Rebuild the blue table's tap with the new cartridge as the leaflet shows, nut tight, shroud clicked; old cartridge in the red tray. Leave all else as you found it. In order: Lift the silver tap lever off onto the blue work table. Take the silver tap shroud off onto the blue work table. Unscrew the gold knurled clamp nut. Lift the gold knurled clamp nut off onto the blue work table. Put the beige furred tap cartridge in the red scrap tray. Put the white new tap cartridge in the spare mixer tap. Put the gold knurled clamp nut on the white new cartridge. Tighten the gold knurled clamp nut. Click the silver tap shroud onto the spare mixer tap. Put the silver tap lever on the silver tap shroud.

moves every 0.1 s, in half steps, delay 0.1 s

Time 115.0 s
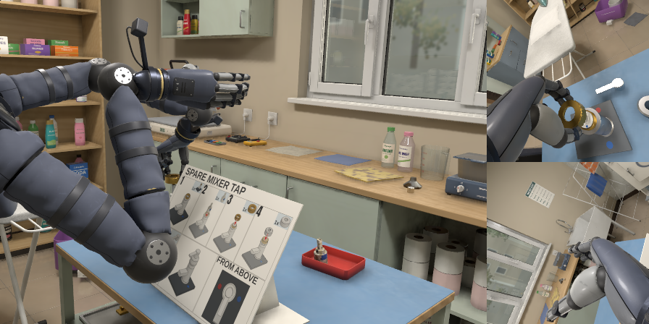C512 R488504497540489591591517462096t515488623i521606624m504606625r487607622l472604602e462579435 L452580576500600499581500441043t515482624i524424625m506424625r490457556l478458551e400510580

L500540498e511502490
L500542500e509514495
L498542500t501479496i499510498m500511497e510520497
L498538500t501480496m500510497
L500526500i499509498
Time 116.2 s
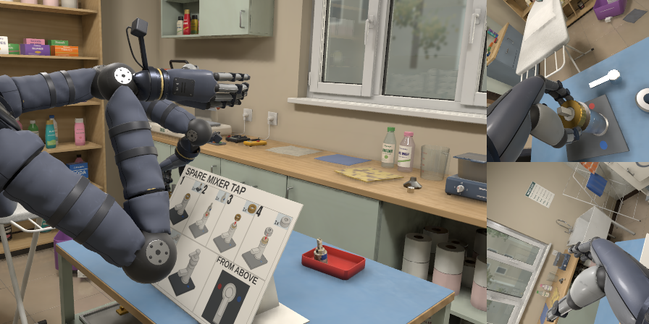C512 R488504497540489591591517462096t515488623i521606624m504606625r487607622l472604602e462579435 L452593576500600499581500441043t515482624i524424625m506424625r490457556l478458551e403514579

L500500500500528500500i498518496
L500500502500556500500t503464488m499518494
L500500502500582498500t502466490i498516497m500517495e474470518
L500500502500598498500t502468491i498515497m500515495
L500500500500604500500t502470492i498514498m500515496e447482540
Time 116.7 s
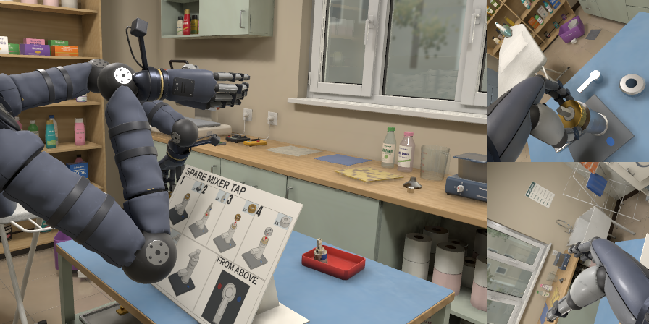C512 R487504497540489591591517462096t515488623i521606624m504606625r487607622l472604602e462579435 L452593576500600499544499410043t515482624i524424625m506424625r490457556l478458551e399510581

L500500500502606500500t502472493i498513498m500514497
L500500502500604500500t502473494i498513498m500513497
L500500500500604500500t501475494i499512498m500512497e415512554
L500500500500604500500t501476494i499511498
L500502500500604498500t501477495m501511497e404530548
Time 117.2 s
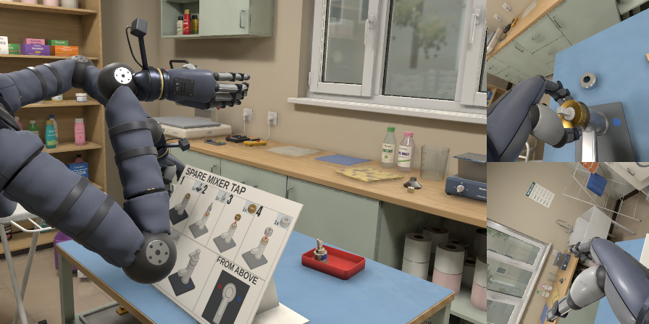C512 R487504497540489591591517462096t515488623i521606624m504606625r487607622l472604602e462579435 L452593576499600500450500413043t515482625i524424626m506424626r490457556l478458551e382508593

L500502500500604498500t501475494m501512496
L500500500500596500500t501472493i499513498m500513496
L500502500500584500500t502471493m500514496
L500502500498574500500t502470492i498515497m500515495
L500500500498566500500e490478497
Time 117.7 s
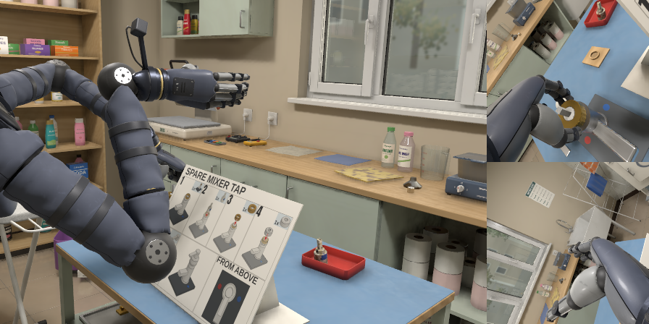C512 R487504497540489591591517462096t515488623i521606624m504606625r487607622l472604602e462579435 L452593576500600501402500482043t515482624i524424626m506424625r490457556l478458551e361512601

L500500500500556500500
L500500500500552500500e493518505
L500500500500550500500e488548512
L500500500500554500500e488564512
L500500500500562500500e495576509
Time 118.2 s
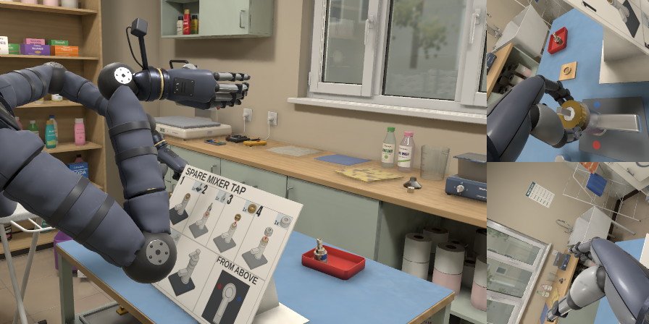C512 R487504497540489591591517462096t515488623i521606624m504606625r487607622l472604602e462579435 L452593576499600500405499533043t515482624i524424625m506424625r490457556l478458551e358513602

Re499500496 L500500500500568498500e506578503
L500500500500576498500t502471492i498514497m500514496e525566494
Re502502502 L500500500500590500500
L500502500500600500500e576528477
L500500498500606500500
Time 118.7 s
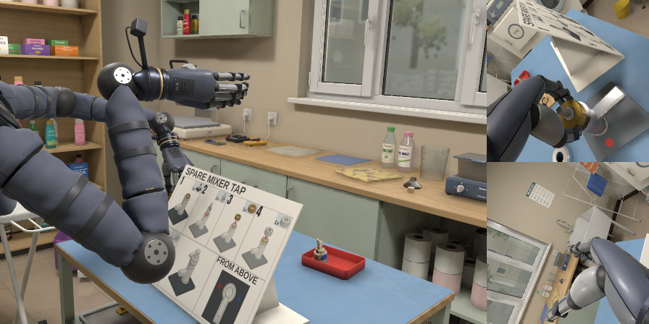C512 R487504497540489591591517462096t515488623i521606624m504606625r487607622l472604602e462578434 L452593576500600500450500587043t515482624i523424625m506424625r490457556l478458551e364531601

L500500498502606500500
L500502498502606500500e599498454
L500500498502590500500
L500500500502550502500e547490473
Lt501470492m500514496
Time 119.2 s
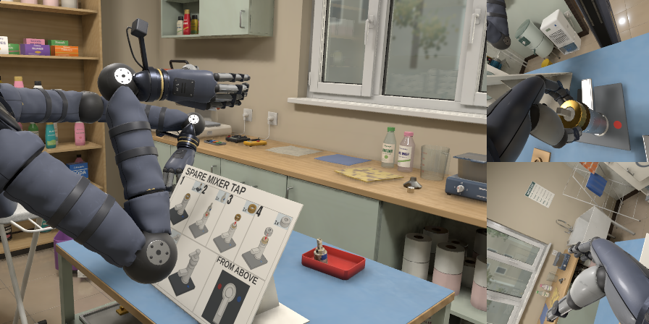C512 R488504497540489591591517462096t515488623i521606624m504606625r487607622l472604602e463579435 L452593576501600499535500594043t516482624i523424625m506425625r490457556l478458551e387533592

L498500500
hold
Lt501481496i499508499m500509498
Lt501497500i500501500m500502500
L498500500500498500500t501501500i500499500m500499500
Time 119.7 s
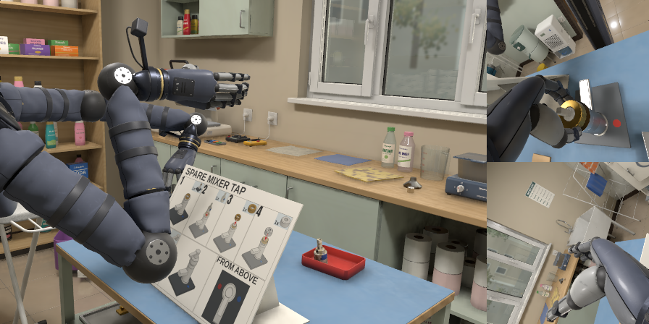C512 R488504497540489591591517462096t515488623i521606624m504606625r487607622l472604602e462579434 L452593576500600500537500593043t515483624i523424625m506424625r490457556l478458551e389532590

L498500500500496500500t500502500i500497500m500497500
L500500500500490500500t500503500i500496500m500496500
L500500500500476500500t501506500i500494500m500494500r500501501l500501501
L500498500500452500500t500505500i500497500m500496500r500501502l500500503
L498498500500420500500t500502500r500502506l500501503e427494538
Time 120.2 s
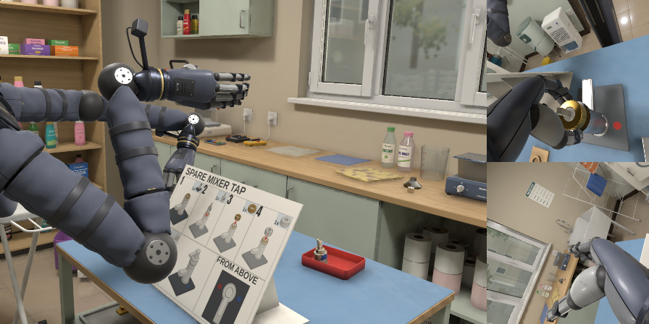C512 R488504497540489591591517462096t515488623i521606624m504606625r487607622l472604602e462579434 L452593576500600500524500597055t515488625i524418625m506419625r490458556l478459551e387532592

L498500502500398500500r500501504l501503504
L498500502500390498500m501500500r500503504l501502505e397488541
L498500500500392498500t500499500r500501505l500500503
L500498498500404498500l500499503e428466522
L502498498500416498500l501500502
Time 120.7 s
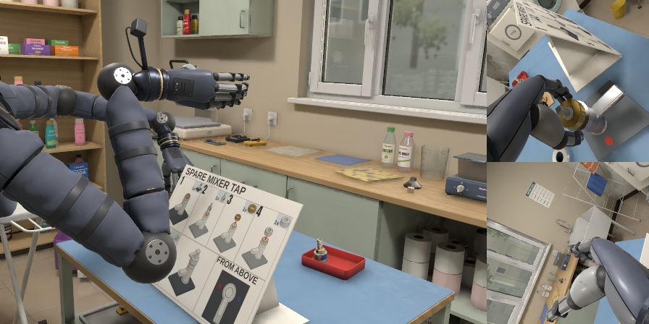C512 R487504497540489591591517462096t515488623i521606624m504606625r487607622l472604602e462579434 L452593577499600501437499578056t515489625i524418625m507418625r490461564l478461557e365530601

L500498498500424498500l501500501
L500498498500432498500r500500501l501500501e478462503
L500498498500438498500
L500500498498440500500e496484499
L500502498498436500500
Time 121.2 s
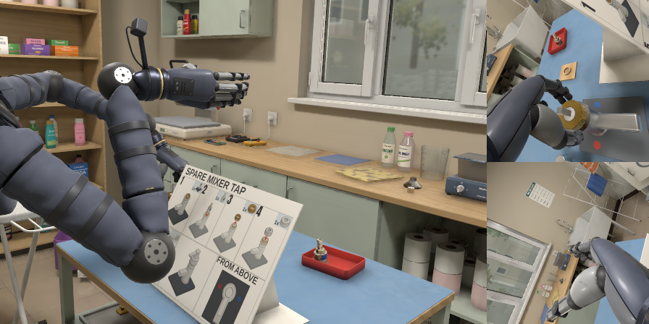C512 R487504497540489591591517462096t515488623i521606624m504606625r487607622l472604602e462578434 L452593576500600501403500524056t515489625i524418625m507418625r490460566l479460559e356520603

L500500502500434500500
L502498502502432500500
L500500500500424500500
L502498500500410500500
L502500500500400500500
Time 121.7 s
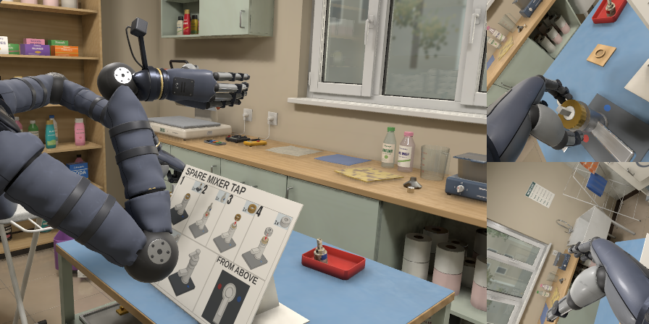C512 R487504497540489591591517462096t515488623i521606624m504606625r487607622l472604602e463579435 L452593576500600500409499459056t515489625i524418625m507418625r490460566l479460559e359521602

L504500499502392500500
L502500500502388502500e596508466
L500500498500388502500
L500502498500388502500e588518453
L498504498500386502500e584510452
